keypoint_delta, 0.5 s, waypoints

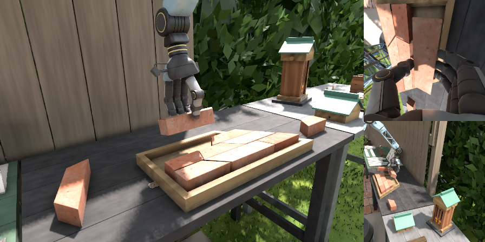R 14 212 701, 15 97 -22, -52 26 81, 48, tips 0 -36 175, 30 35 178, 0 35 178, -30 35 178. Base. Camera 363, -1 33 95, 100 4 0

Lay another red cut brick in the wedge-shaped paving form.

R478519447501496501515495474t500531489i500482496m500481495r500481495 B500500500
